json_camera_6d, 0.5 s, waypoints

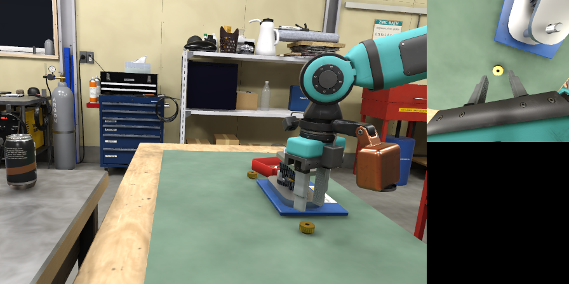R 178 110 609, -6 98 21, 81 -8 59, 44. Camera 1098, 5 -98 -21
{"arm": {"position": [0.178, 0.110, 0.609], "rotation": [-0.589, -0.201, 0.783, 0.806, -0.079, 0.586], "gripper": 0.044}}

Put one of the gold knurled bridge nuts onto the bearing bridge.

{"arm": {"position": [0.177, 0.156, 0.617], "rotation": [-0.591, -0.199, 0.782, 0.805, -0.077, 0.588], "gripper": 0.044}}
